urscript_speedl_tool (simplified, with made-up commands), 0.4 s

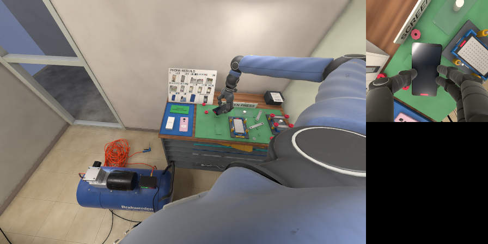R 311 772 737, 0 100 1, 47 1 -88, 46, tips 0 -35 177, 15 33 178, -15 33 178. Base. Head -28 52. Camera 878, 0 79 61, 100 0 0

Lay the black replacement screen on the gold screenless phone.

speedl(in_tool([0.036, 0.116, -0.017, 0.01, 0.00, 1.57]), a=5)
rq_move(203)
set_thumb([0.000, 0.000, 0.000])
set_index([0.000, 0.000, 0.000])
set_middle([0.000, 0.000, 0.000])
set_base([0.000, 0.000, 0.000])
set_head([0.00, 0.00])
